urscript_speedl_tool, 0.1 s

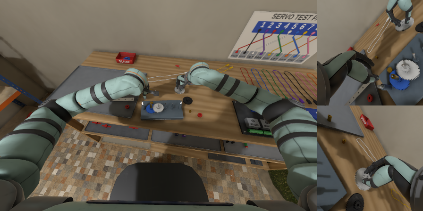R 123 461 438, 0 100 1, -33 -1 94, 11, tips 13 26 104, 20 48 106, 5 50 105. L -68 426 359, -1 100 0, -6 0 -100, 26, tips 12 -20 105, 20 -58 105, 6 -59 105. Base. Head 1 48. Camera 549, 0 83 56, 100 0 0

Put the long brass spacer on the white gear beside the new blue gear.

speedl(in_tool([0.174, -0.118, -0.112, 0.05, 0.05, 0.41]), a=5) # right
rq_move(255) # right
set_thumb([0.000, 0.000, 0.000]) # right
set_index([0.000, 0.000, 0.000]) # right
set_middle([0.000, 0.000, 0.000]) # right
speedl(in_tool([-0.177, -0.137, 0.074, -0.01, 0.07, 0.49]), a=5) # left
rq_move(171) # left
set_thumb([0.000, 0.000, 0.000]) # left
set_index([0.000, 0.000, 0.000]) # left
set_middle([0.000, 0.000, 0.000]) # left
set_base([0.000, 0.000, 0.00])
set_head([0.00, 0.00])
